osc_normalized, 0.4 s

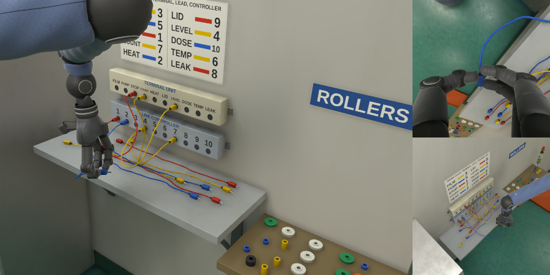R 684 -208 90, 5 -12 -99, 80 60 -3, 4, tips 0 -16 159, 15 7 160, -15 14 159. Base. Camera 162 -1105 697, 66 61 -43, 70 -72 5

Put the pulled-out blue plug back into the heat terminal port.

[0.078, 0.213, 0.307, 0.038, -0.030, 0.402, 1.00, 0.000, 0.000, 0.000, 0.000, 0.000, 0.000, 0.000, 0.000, 0.000, 0.000, 0.000, 0.000]
